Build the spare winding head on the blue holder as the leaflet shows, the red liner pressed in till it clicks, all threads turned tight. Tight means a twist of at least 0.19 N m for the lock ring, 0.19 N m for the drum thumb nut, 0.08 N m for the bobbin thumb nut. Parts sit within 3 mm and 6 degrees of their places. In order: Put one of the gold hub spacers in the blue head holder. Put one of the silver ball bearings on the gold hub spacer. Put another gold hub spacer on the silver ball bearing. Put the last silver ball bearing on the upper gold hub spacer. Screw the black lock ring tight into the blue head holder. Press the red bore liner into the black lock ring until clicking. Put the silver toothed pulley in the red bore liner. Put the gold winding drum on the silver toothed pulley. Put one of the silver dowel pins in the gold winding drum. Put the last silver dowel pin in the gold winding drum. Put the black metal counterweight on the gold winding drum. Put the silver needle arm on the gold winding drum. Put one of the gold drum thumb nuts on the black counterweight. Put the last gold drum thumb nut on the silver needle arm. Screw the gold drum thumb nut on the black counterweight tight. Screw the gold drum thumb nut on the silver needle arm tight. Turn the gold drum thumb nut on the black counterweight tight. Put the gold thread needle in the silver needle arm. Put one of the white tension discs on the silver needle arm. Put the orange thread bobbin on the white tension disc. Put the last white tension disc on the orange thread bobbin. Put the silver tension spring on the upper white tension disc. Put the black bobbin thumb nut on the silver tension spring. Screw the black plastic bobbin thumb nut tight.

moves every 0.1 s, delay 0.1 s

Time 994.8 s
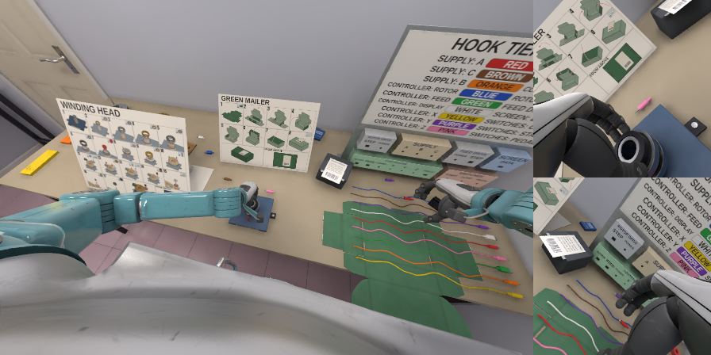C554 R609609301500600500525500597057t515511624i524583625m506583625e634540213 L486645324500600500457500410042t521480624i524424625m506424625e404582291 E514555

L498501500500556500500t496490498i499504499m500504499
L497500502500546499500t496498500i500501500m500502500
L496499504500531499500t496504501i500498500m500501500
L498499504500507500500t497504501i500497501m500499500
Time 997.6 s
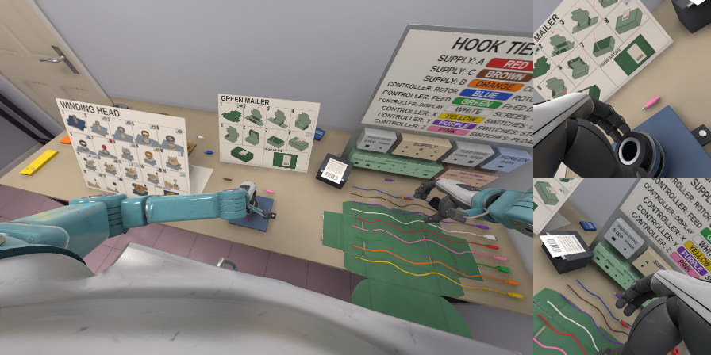C554 R609609301500600500525500597057t515511624i524583625m506583625e634540213 L485645324500600500502500400045t515484625i524423625m506425626e413591287 E514555

Lt502485498i499507499m500505498
L501500500500499500500m500507498
Lt503486497i499508498m500508498
Li499507499
L501500500500506500500
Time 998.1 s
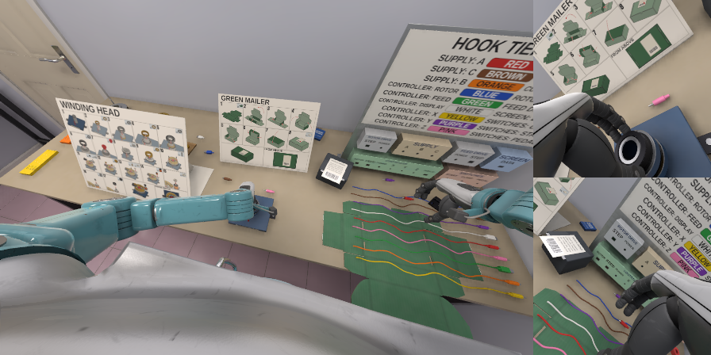C554 R609609301500600500525500597057t515511624i524583625m506583625e634540213 L486645324500600500507500400042t514482624i524425625m506425625e415592287 E514555

L501500500500517500500
L501500500500532500500
L501500500500546500500e467469511
L500500500500554500500
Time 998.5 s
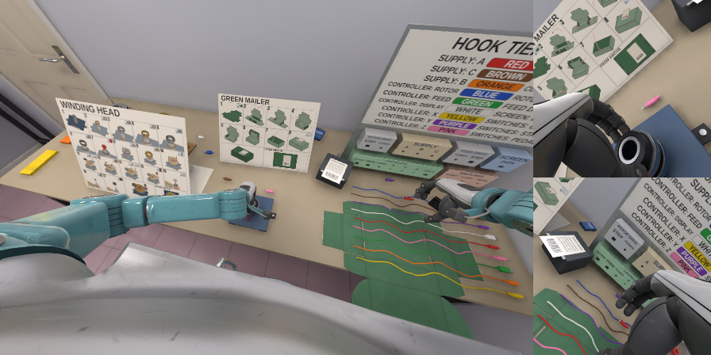C554 R609609301500600500525500597057t515511624i524583625m506583625e634540213 L486645324499600500475500403042t519482624i523425625m506426625e406584290 E514555

L499500499499557500500t495486498
L498500500499551500500t496494499i500503499m500504499
L496500502500540499500t497502500i500499500m500501500e494466521
L497500502500519499500t498503500i500498500m500500499
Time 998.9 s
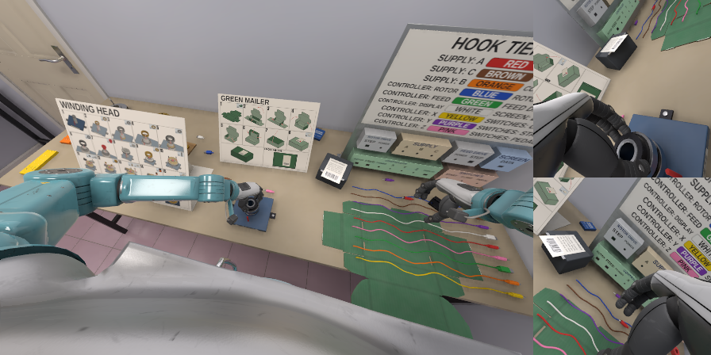C554 R609609301500600500525500597057t515511624i524583625m506583625e634540213 L486645323499600500416500446041t523481624i523425625m505424625e399570297 E514555

L498500502500495500500t498503500i500497500m500499500
L499501499499473501500t499502500i500498500m500498500
L500501499499456500500t499503500i500497500m500498500
L500500501500447500500t494495500i500504500m501500500
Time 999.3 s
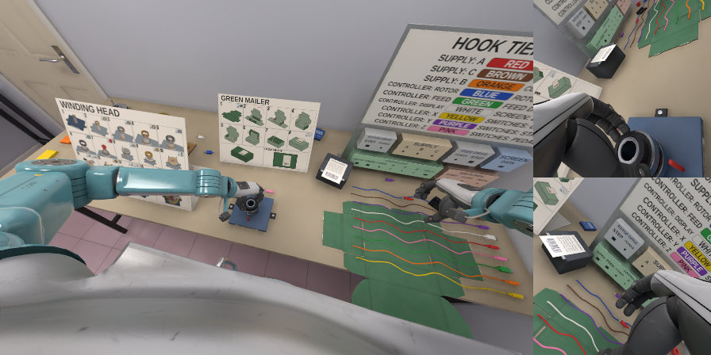C554 R609609301500600500525500597057t515511624i524583625m506583625e634540213 L486645323499600500424499435047t521484624i524422625m506422625e400576293 E514555

L500499501501444500500t494495500i501500500m501500500e528537485
L500499501501450500500i500499500
L500499501501460500500t500498500i500501500m500501500
L500500500501474501500t501493499i499504500m500504499
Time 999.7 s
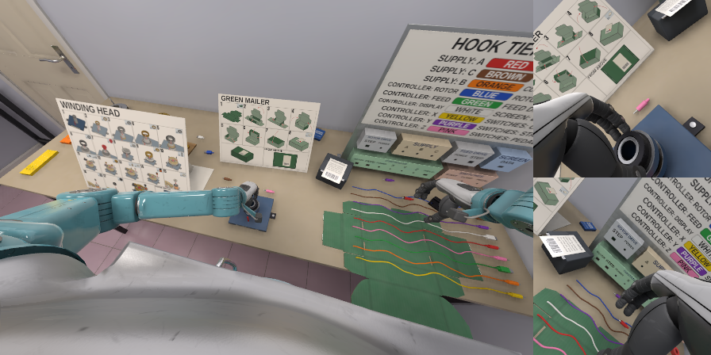C554 R609609301500600500525500597057t515511624i524583625m506583625e634540213 L486645324500600499487500401046t514483624i524422625m507422625e411589288 E514555

L500500500501488501500t501488498i499507499m500506498
Lt501487498m500506499
Lt502487498i499507499m500506499
hold
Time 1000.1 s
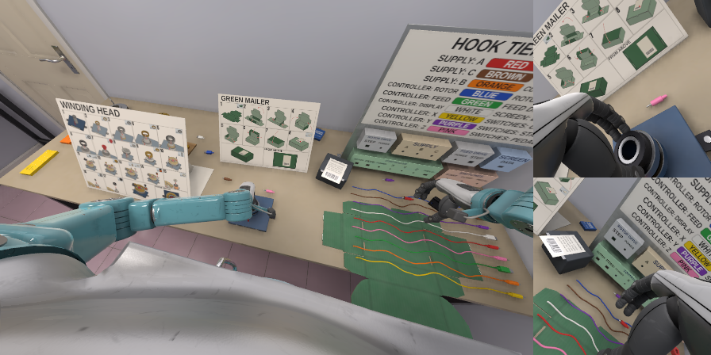C554 R609609301500600500525500597057t515511624i524583625m506583625e634540213 L486645324500600500503500400043t514482624i524424625m507424625e414591287 E514555

Lt503484497i499508499m499507498
Lt504477495i499511498m499510497
L500500501500503500500
L500500501500510500500t504476494i499512498m500511497
L500500501500519500500
L501500500500529500500m500509498e477480508
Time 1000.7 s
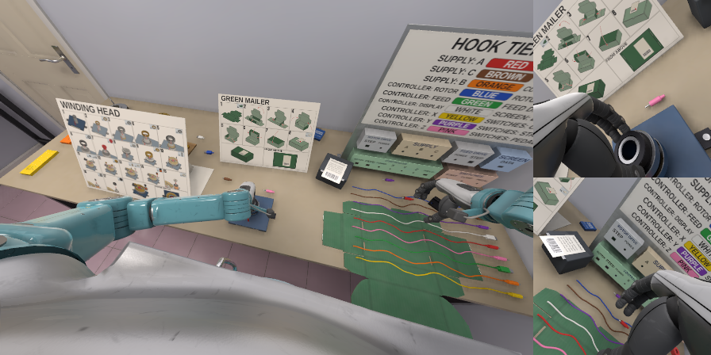C554 R609609301500600500525500597057t515511624i524583625m506583625e634540213 L486645324499600500494500400041t516481624i524424625m506426625e411589288 E514555

L501500500500538500500t499476494
L502500500500542499500
L501500500499541499500t493477495
L501499499499535499500
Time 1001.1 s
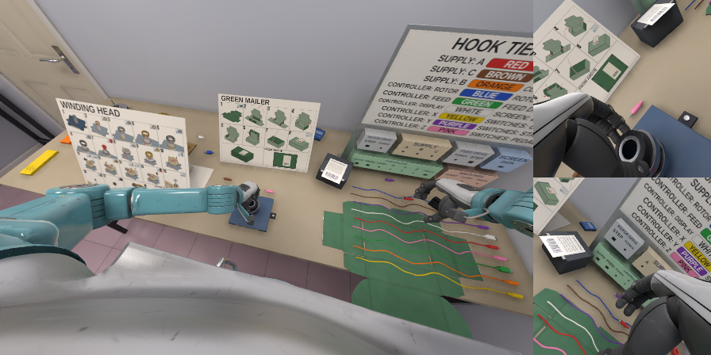C554 R609609301500600500525500597057t515511624i524583625m506583625e634540213 L486645324500600501445500417041t522480624i524424625m505426625e401578292 E514555

L498499501500528500500t491477494m501510497
L498500502500517500500
Lt488479494i499509498m501512496
hold
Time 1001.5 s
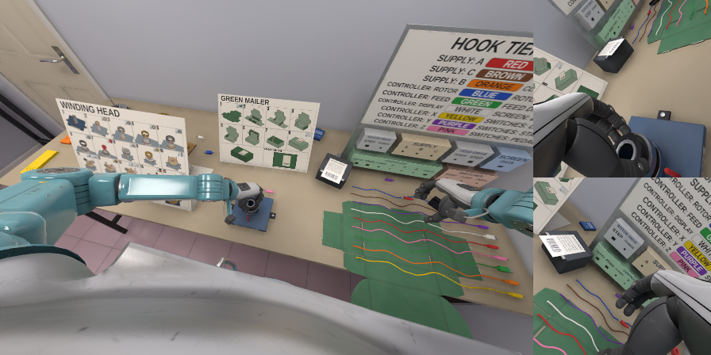C554 R609609301500600500525500597057t515511624i524583625m506583625e634540213 L487645323500600500421500439037t523478624i524427625m505424625e399574295 E514555

Lt486479494
hold
L496500504501499500500t494490498i500504500m501506499
L496500504501496501500t501500500i500500501m500501500
L496500504501488501500t500501500i500499500m500499500
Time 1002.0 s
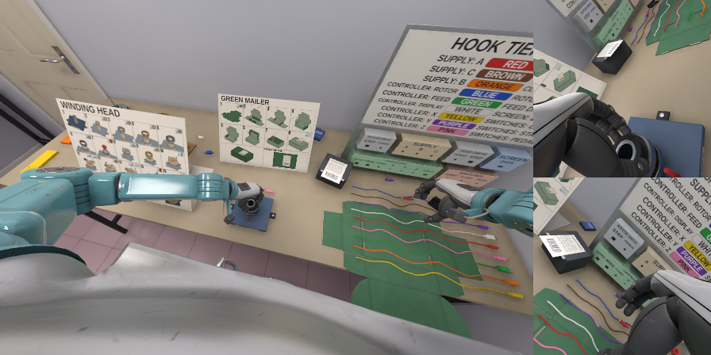C554 R609609301500600500525500597057t515511624i524583625m506583625e634540213 L486645323501600500422501438038t523478624i524427625m506424625e399574294 E514555

L497500504500478501500t499502500i499499500m499499500e505512494
L498500502500467501500t498501500i499499499m500498500e512520491
L499500501500456500500t498502500i499499500m500497500
L500500500500454500500t495507500i500495500m500494500
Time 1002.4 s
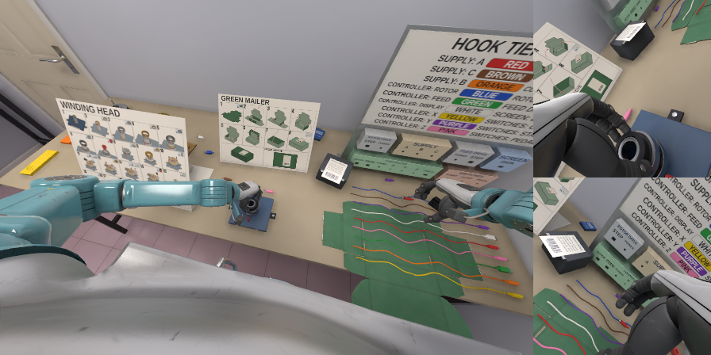C554 R609609301500600500525500597057t515511624i524583625m506583625e634540213 L486645324500600500449500414045t524482624i524423625m505422625e404583290 E514555

L500500500500460500500t493507500i500493500m501497500e529527492
L500500500501470501500t492500500i500499500m501505500
L500500499501482501500t495499500i500501500m501505500
L500500499500491500500t498499500i500501500m500505500
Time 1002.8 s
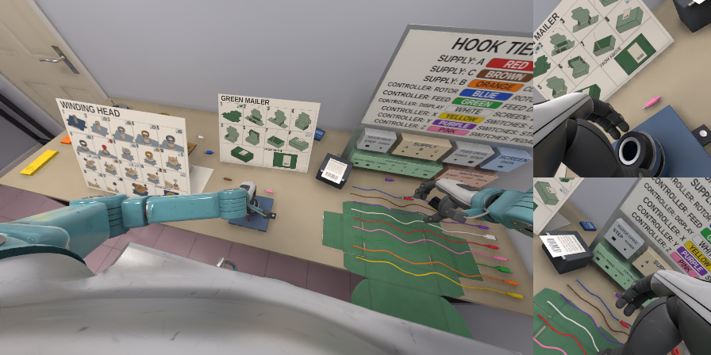C554 R609609301500600500525500597057t515511624i524583625m506583625e634540213 L486645324500600500499500400052t516487624i524419625m506421625e413591287 E514555

L500501500500496500500i500499500m500505500
Lm500505500
Lm500505500
L500500499500506500500t500494500i500503500m500502499
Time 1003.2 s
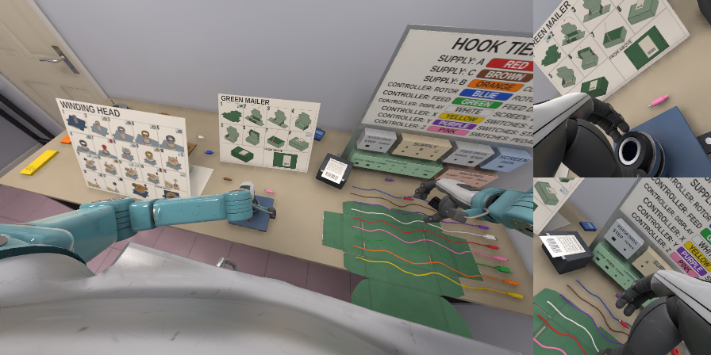C554 R609609301500600500525500597057t515511624i524583625m506583625e634540213 L486645324500600500505500400049t515487624i524419625m506426626e414592287 E514555

L500500499500516500500t501485498i499508499m500505498
L501500499500527500500t501477496i499512499m500509497
L501500500500535500500t501478496i499510499m500511497e474476510
L502500500499540500500t501477495i499511498m500514496
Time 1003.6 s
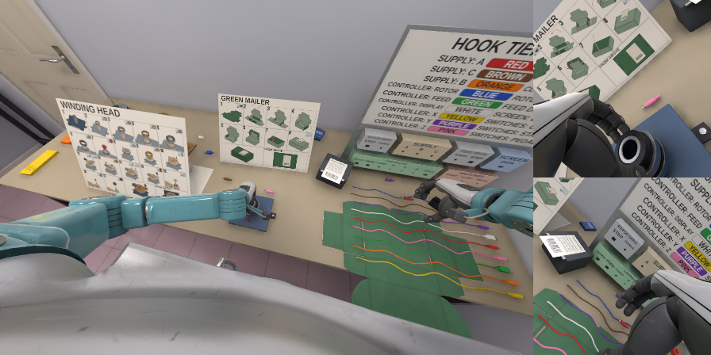C554 R609609301500600500525500597057t515511624i524583625m506583625e634540213 L486645324500600501477500403042t517481624i523424625m506426625e407586289 E514555

L501499500499541500500t498478495
L500499499500538499500
L501499498500532499500t492477494
L499499500500522499500
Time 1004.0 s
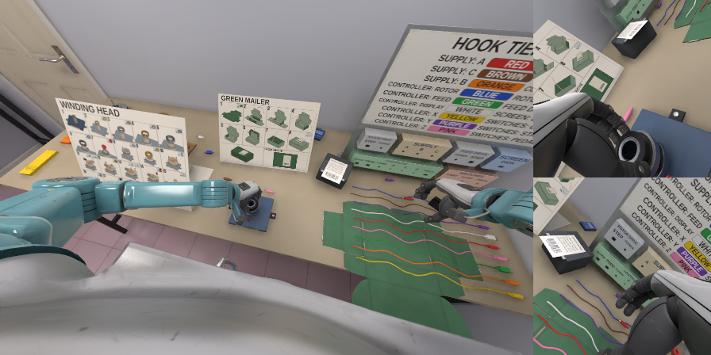C554 R609609301500600500525500597057t515511624i524583625m506583625e634540213 L486645324499600501430500429040t522481624i523425625m505427625e399575293 E514555

Lt491478495i500510499
hold
hold
Lt491478494
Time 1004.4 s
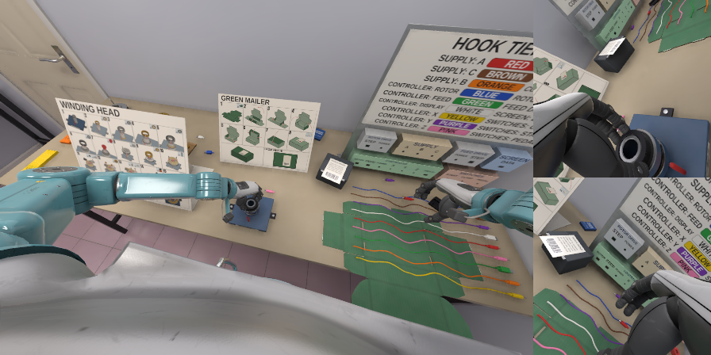C554 R609609301500600500525500597057t515511624i524583625m506583625e634540213 L485645324500600501421501438041t520481624i524424625m505427625e398573294 E514555

R501500499 Lt495484497i500508499m501510498
R504498497 Lt497494499i500503499m501503499
R508496494 Lt500501500i500499500m500499500
R515492489 Lt500501500i500498500
R522490484 Lt500502500i500498500m500499500
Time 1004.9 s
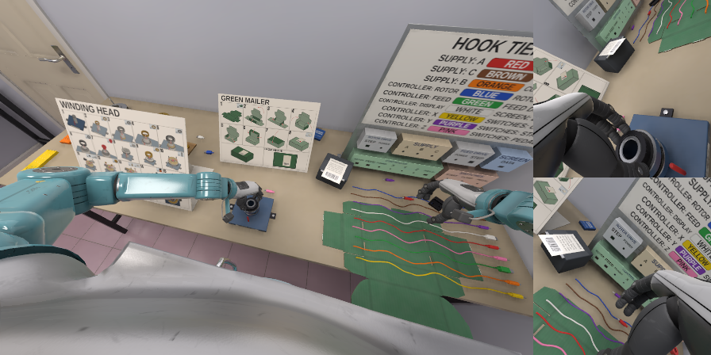C554 R612608299500600500525500597057t515511624i524583625m506583625e634539209 L486645324501600501421501439044t520483625i524423625m504425626e399573294 E514555

R528489480 L500499499500501501500t500502500i500497500m500499500
R532490478 L500497500t499506500i500495500m500494500
R531493479 L500492500t497505500i500496500m501493499
R526497481 L499485500i500498500m502494499e497490504
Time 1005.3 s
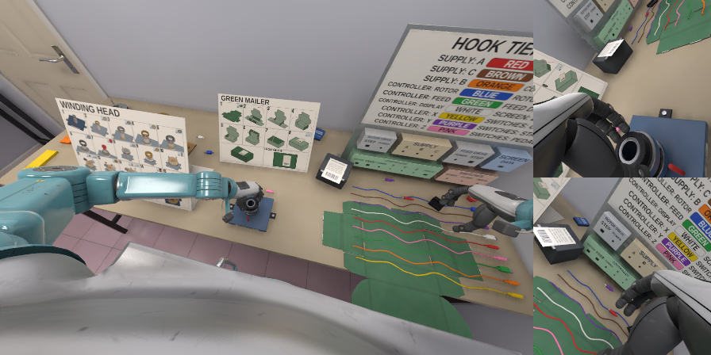C554 R623603291500600500525500597057t515511624i524583625m506583625e632534197 L486644324500600501420500440051t519486625i524419625m504421626e398572295 E514555

R519499486 L499475500t497501500m502498500
R512500491 L500466501t498500500
R506500496 L500458500
L500453500t499500500m500501500
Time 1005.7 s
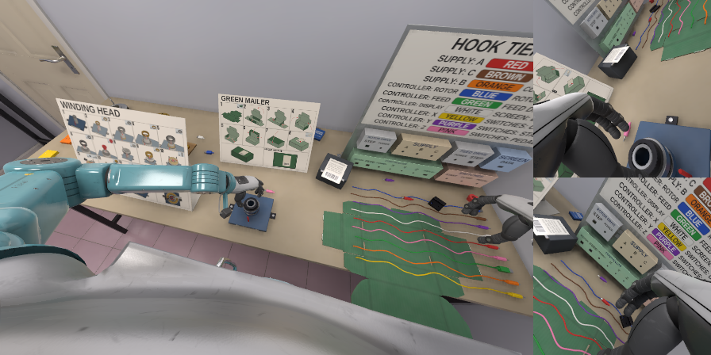C554 R631603285500600500525500597057t515511624i524583625m506583625e630532193 L486632324500600501420500440056t516489625i524418625m506417625e396566297 E514555

L500453500
L500459500
L500470500
L500481500
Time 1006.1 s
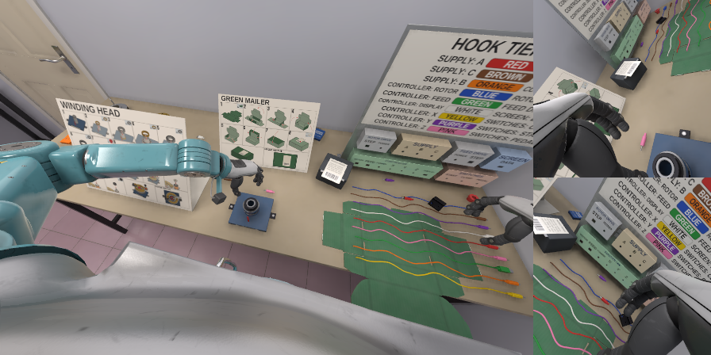C554 R631603285500600500525500597057t515511624i524583625m506583625e631532193 L486614324500600501420500440056t516489625i524418625m506418625e394559299 E514555

L500491500
hold
hold
hold
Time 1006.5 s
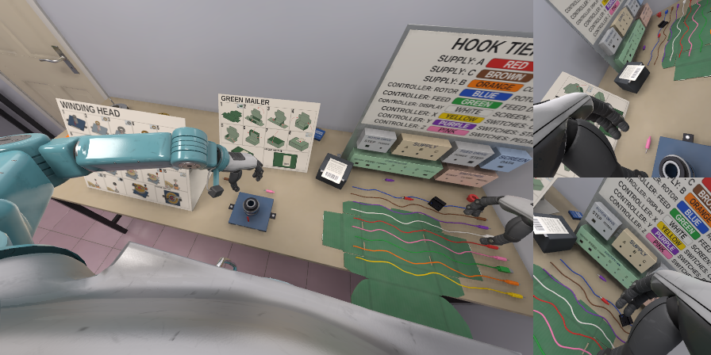C554 R631603285500600500525500597057t515511624i524583625m506583625e631532193 L486610324500600501420500440056t516489625i524418625m506418625e394558299 E514555

hold
hold
R499500500
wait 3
B502499504
B507495516
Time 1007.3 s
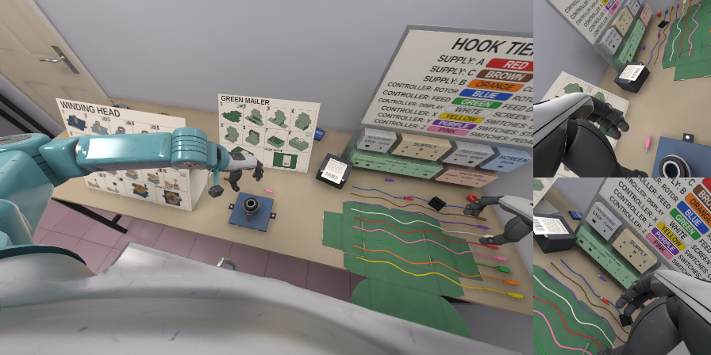C554 R630603285500600500525500597057t515511624i524583625m506583625e631532193 L486610324500600501420500440056t516489625i524418625m506418625e394558299 E514555

B514490533
R501501502 B521486548
B527482559
B529480565
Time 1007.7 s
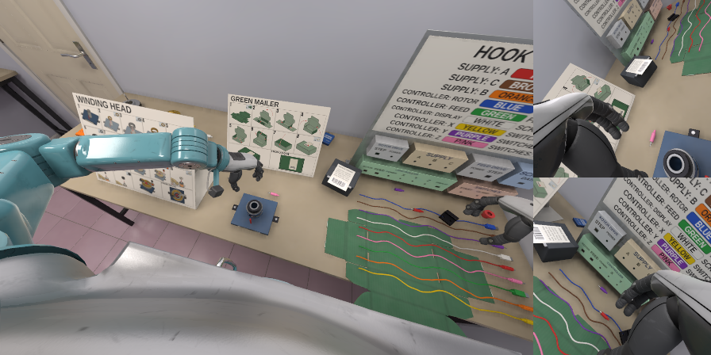C554 R630603285500600500525500597057t515511624i524583625m506583625e633532198 L486610324500600501420500440056t516489625i524418625m506418625e393558298 E514555

B529480566
B527482561
B522485551
B516489536
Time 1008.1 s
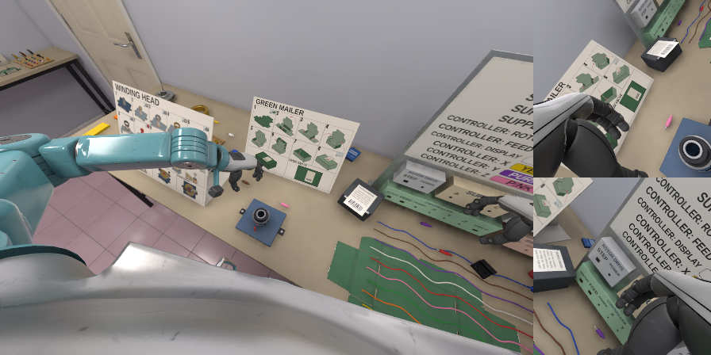C554 R630603285499600500525500597057t515511624i524583625m506583625e632532196 L486610324500600501420500440056t516489625i524418625m506418625e393558298 E514555

B509494520
hold
hold
hold
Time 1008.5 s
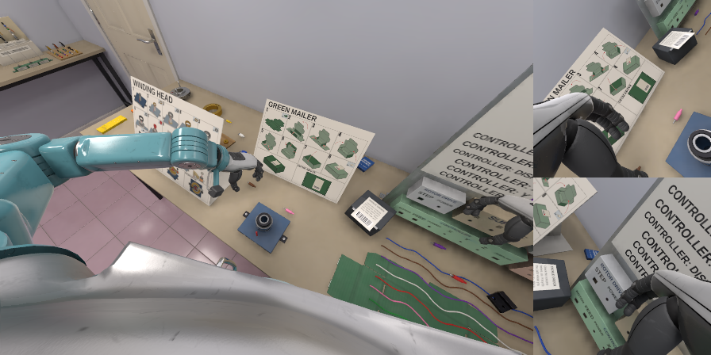C554 R630603285500600500525500597057t515511624i524583625m506583625e630532193 L486610324500600501420500440056t516489625i524418625m506418625e394558299 E514555

hold
hold
hold
hold
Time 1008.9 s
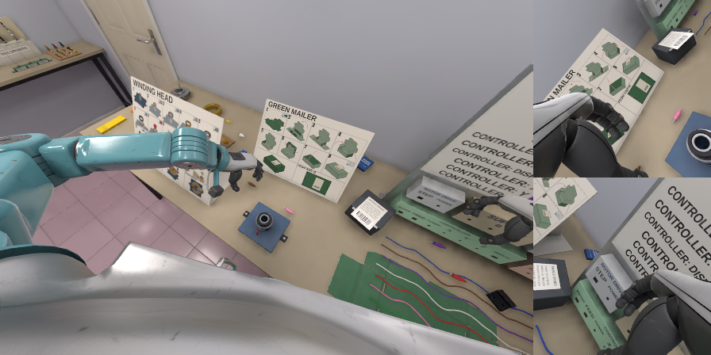C554 R630603285500600500525500597057t515511624i524583625m506583625e631532193 L486610324500600501420500440056t516489625i524418625m506418625e394558299 E514555

hold
R500504500e500501501 L500504500e500508498
R500511500e500505502 L500511500e500519497
R500518500e501510503 L500518500e501529497
R500523501e501514504 L500523501e501533497
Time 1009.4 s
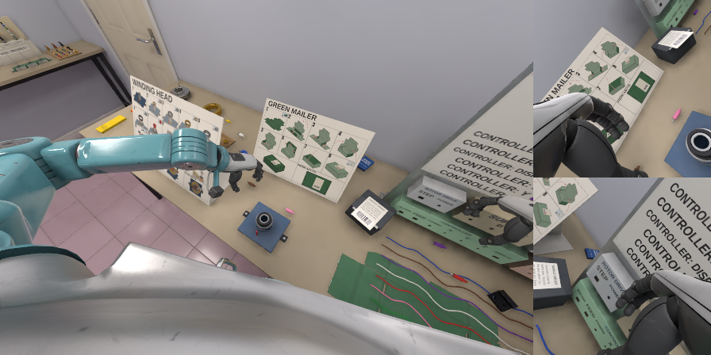C554 R630604285500600500525500597057t515511624i524583625m506583625e631532193 L486611323500600501420500440056t516489625i524418625m506418625e394563298 E514555

R500527501e501515505 L500527501e501534497
R500526500e501516505 L500526500e501532498
R500523499e500516503 L500523500e501529499
R501520500e500515503 L500520500e501527500
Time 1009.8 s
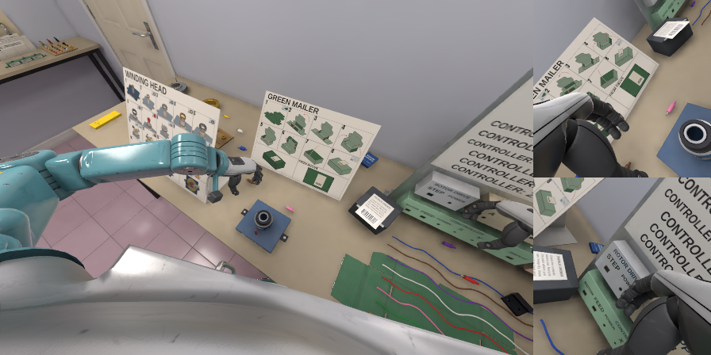C554 R630605283500600500525500597057t515511624i524583625m506583625e630529193 L485613321500600500420500440056t516489625i524418625m506418625e393567294 E514555

R500521500e500515504 L500520499e500527500
R500522500e500515504 L500522500e501528500
R500521500e500514504 L500521500e501527501
R500521500e500514504 L500522500e501528501
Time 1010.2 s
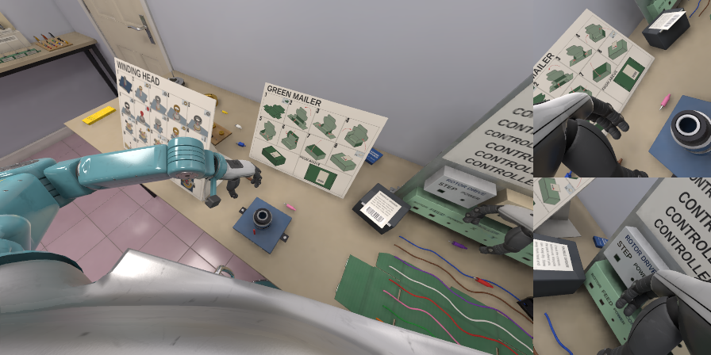C554 R629605280500600500525500597057t515511624i524583625m506583625e630526191 L484613318500600500420500440056t516489625i524418625m506418625e393569292 E514555

R500522500e500514505 L500522500e501529500
R500521500e500512505 L500521500e501530499
R500516500e499509504 L500516500e501528501
R499510499e498504503 L500510500e501522501
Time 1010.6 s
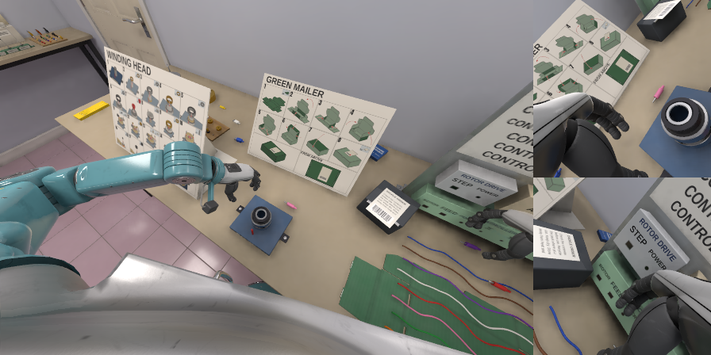C554 R628605277500600500525500597057t515511624i524583625m506583625e628522190 L483612315500600501420500440056t516489625i524418625m506418625e392572289 E514555

R500503500 L500503500e501512500
hold
R500500499
hold
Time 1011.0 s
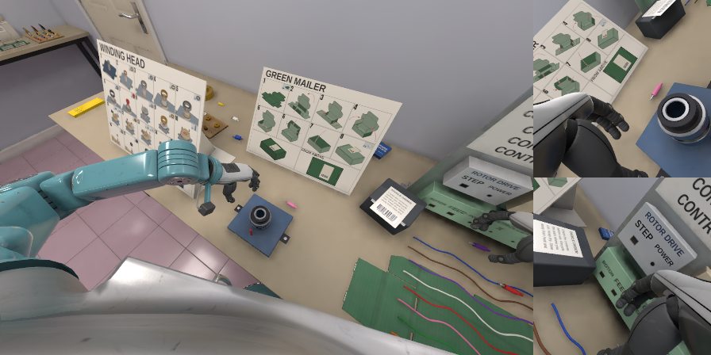C554 R628602276500600500525500597057t515511624i524583625m506583625e628518189 L483610314500600501420500440056t516489625i524418625m506418625e392572288 E514555

hold
hold
E490497
E468491
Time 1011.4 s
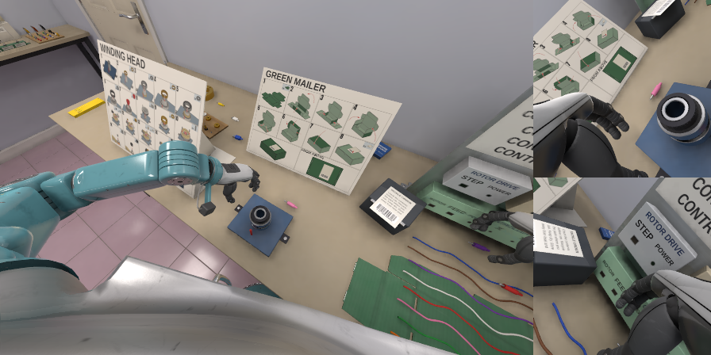C554 R627603276500600500524500597057t515511624i524583625m506583625e628518190 L482610314500600501421500439056t516489625i524418625m506418625e392572287 E514555

E439483
E408475
E381468
E359462
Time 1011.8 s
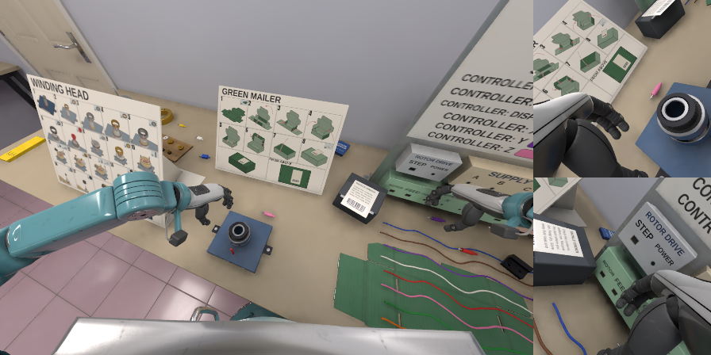C549 R604605315500600500490500600057t515511624i524583625m506583625e634520234 L455612302500600500446500416056t516489625i524418625m506418625e379574246 E494549

E345457
E339455
E341456
E353460
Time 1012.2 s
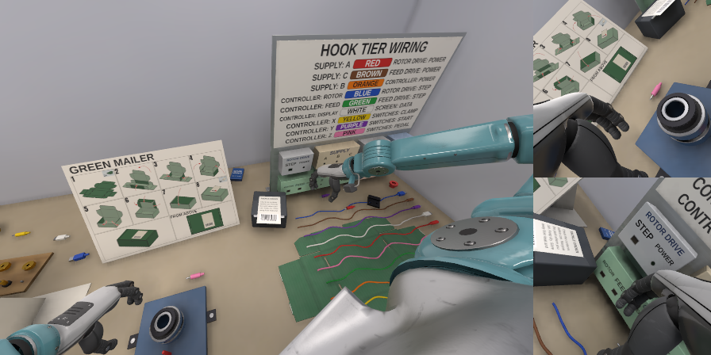C538 R526609359500600500430500571057t515511624i524583625m506583625e600525315 L419616254499600500511500401056t516489625i524418625m506418625e395578163 E455538

E372465
E399472
E430481
hold
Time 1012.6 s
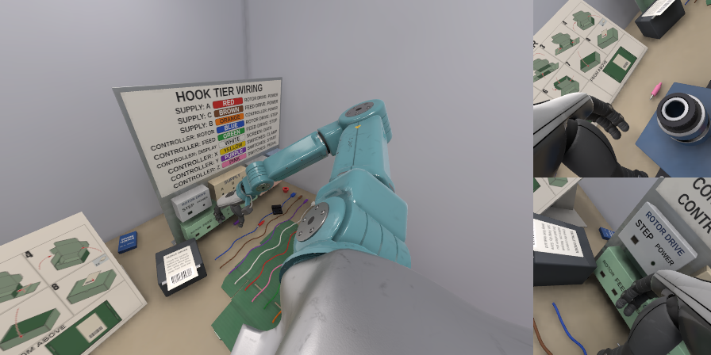C530 R460612354500600500404500530057t515511624i524583625m506583625e547528350 L415620212499600500557500418056t516489625i524418625m506418625e437582120 E427531

hold
hold
hold
hold
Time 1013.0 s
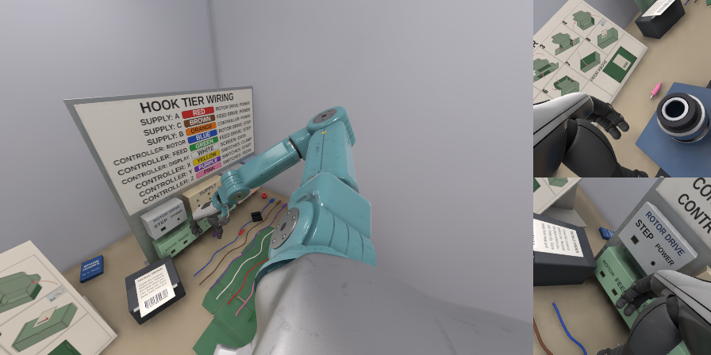C529 R453613352500600500403500524057t515511624i524583625m506583625e539528353 L416620207499600500561500421056t516489625i524418625m506418625e444582116 E423530

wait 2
R503499505500502500500t501504500i500495500m500496500
R507499512500506500500t501505500i500498500m500499500
R513498523500511500500t500503500i500498500m500498500
R518497532500515500500t500503500i500499500m500499500
R524496540500518500500t500507500i500496500m500496500
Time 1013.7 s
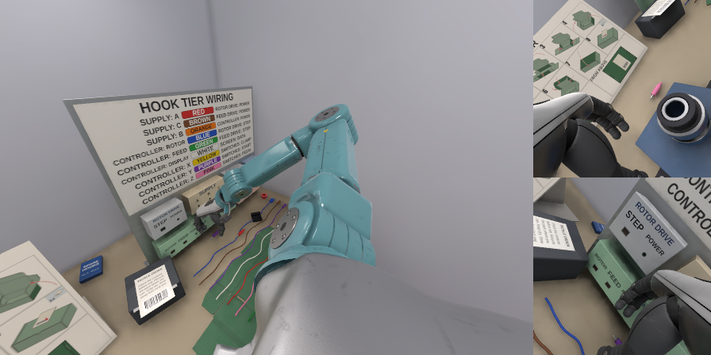C529 R457612359500600500406500535051t515515624i524581625m506581625e542525351 L416620207499600500561500421056t516489625i524418625m506418625e444582116 E423530

R527496545500521500500t500501500i500499500m500499500
R528497548500523500500t500505500i500497500m500497500
R528500548500523500500t500496500i500501500m500500501
R528502548500522499500t500497500m500500501
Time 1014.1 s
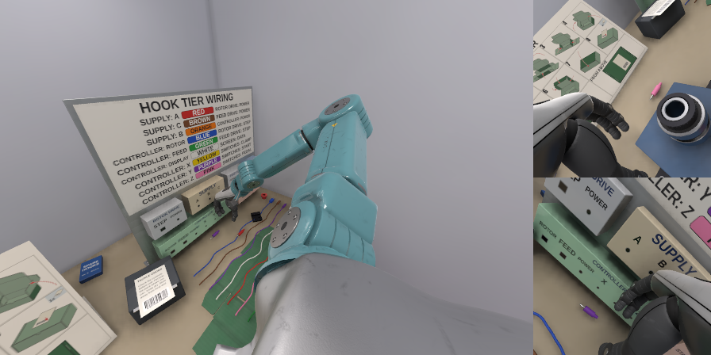C529 R468611377499600499421500562045t515518624i524578625m506578625e546521348 L416620207499600500561500421056t516489625i524418625m506418625e444582116 E423530

R528503548501522499500i500501500m500501500
R529505548501523500500
R529508548501523500500
R528510548500522500500
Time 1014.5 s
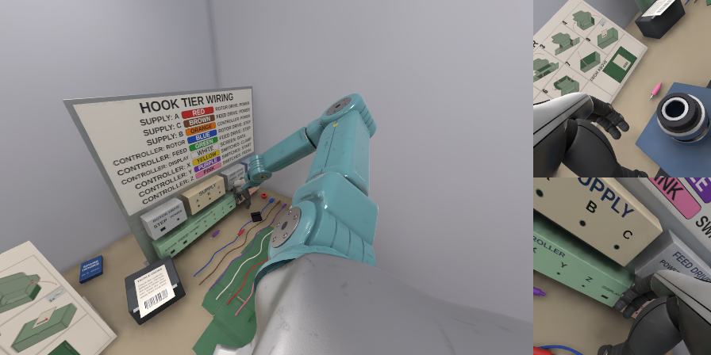C529 R480612398499600499446500584049t515515624i524579625m506579625e546523349 L416620207499600500561500421056t516489625i524418625m506418625e444582116 E423530

R527512547500522499500
R527513547501522499500
R527514546501522499500
R524513541501520500500
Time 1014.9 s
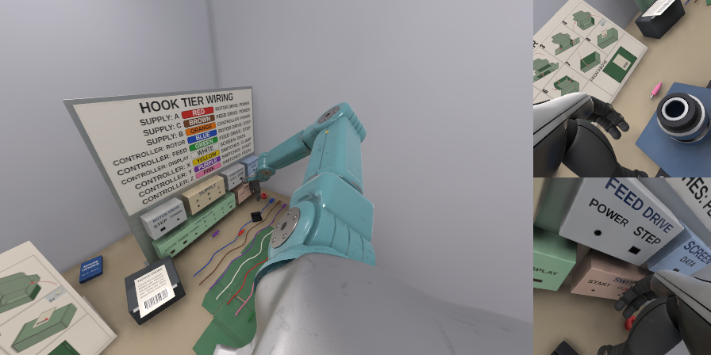C529 R492618417500600499475501597049t515515624i524579625m506579625e541529352 L416620207499600500561500421056t516489625i524418625m506418625e444582116 E423530

R520512535501516500500
R515509526501512499500
R510506516501508499500
R504503508
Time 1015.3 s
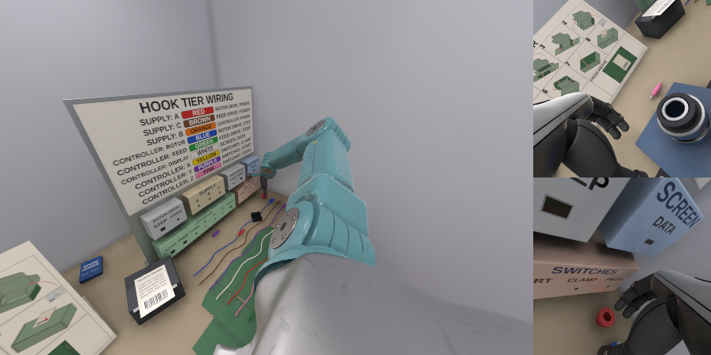C529 R500622430500600500497500600049t515515624i524579625m506579625e537536355 L416620207499600500561500421056t516489625i524418625m506418625e444582116 E423530

R501501503500501500500
hold
hold
hold
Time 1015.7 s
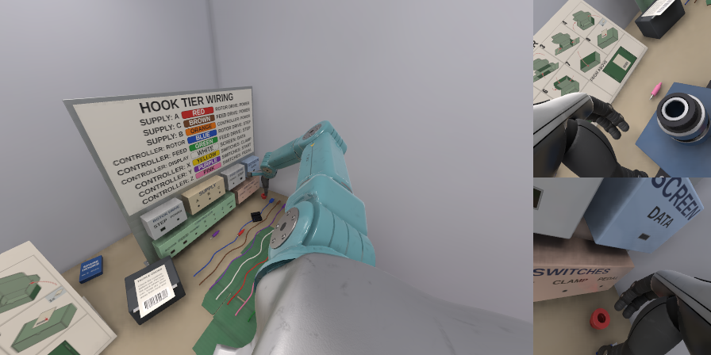C529 R501622432500600500499500600049t515515624i524579625m506579625e536537355 L416620207499600500561500421056t516489625i524418625m506418625e444582116 E423530

R500502501501500501500
R499504504501501502500
R498508507502502503500
R497510510503503505500
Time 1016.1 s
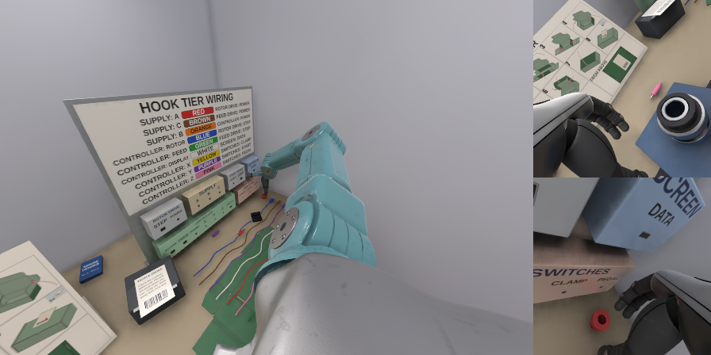C529 R500624433497600501500499600049t515515624i524579625m506579625e535539356 L416620207499600500561500421056t516489625i524418625m506418625e443582116 E423530

R498512511503504505500
R498512510503503505500
R498513508503502504500
R498513506
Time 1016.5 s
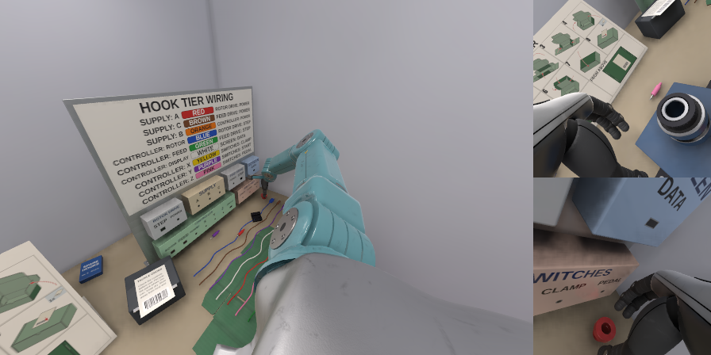C529 R499629437490599506505495600049t515515624i524579625m506579625e532544356 L416620207499600500561500421056t516489625i524418625m506418625e444582116 E423530

R498514503501501501500
R499513502t500503500i500497500m500497500
R499510501t500505500i500495500m500495500
R499506500t500501500i500500501m500499500
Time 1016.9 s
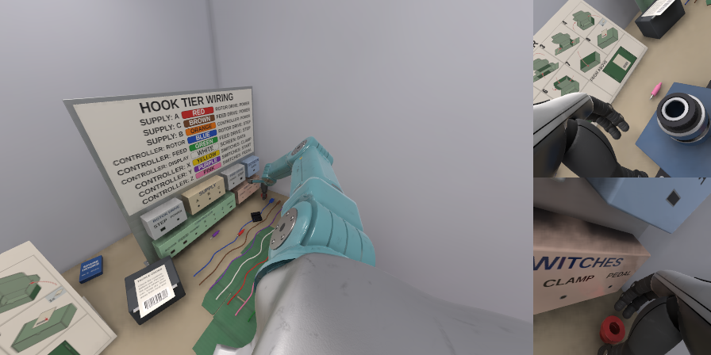C529 R498634438490599507505494600045t515517624i524577625m506577625e530548357 L416620207499600500561500421056t516489625i524418625m506418625e444582116 E423530

Rt500506500i500498500m500498500
Rt500501500i500498500m500498500
Rt500504499i500496499
Rt501509498i499494499m500494499
Rt500504500i500496500m500496500
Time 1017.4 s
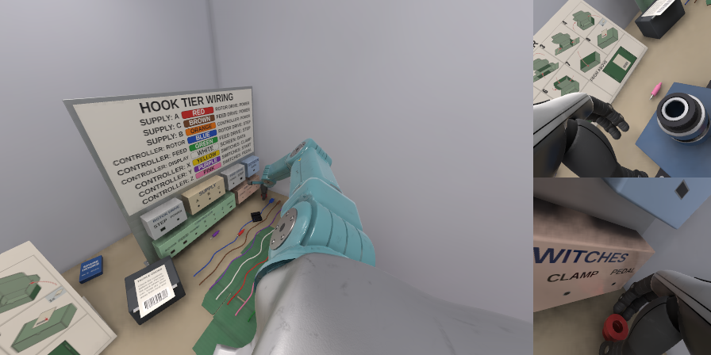C529 R498635438490599507505494600038t515521624i524574625m506574625e530549357 L416620207499600500561500421056t516489625i524418625m506418625e444582116 E423530

Ri500497500m500495500
Rt499500501i500497500m500496500
Rt499502500i500496500m500495500
Rt500503500m501500500
